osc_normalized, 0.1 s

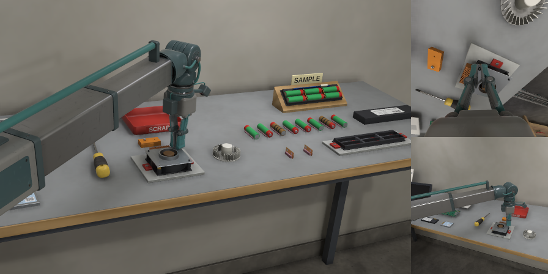R 722 551 850, 0 0 -100, 46 -89 0, 6. Camera 193 -714 1501, 39 82 -42, 91 -40 7

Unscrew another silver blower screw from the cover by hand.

[0.000, 0.000, 0.000, 0.000, 0.000, -0.040, 0.66]
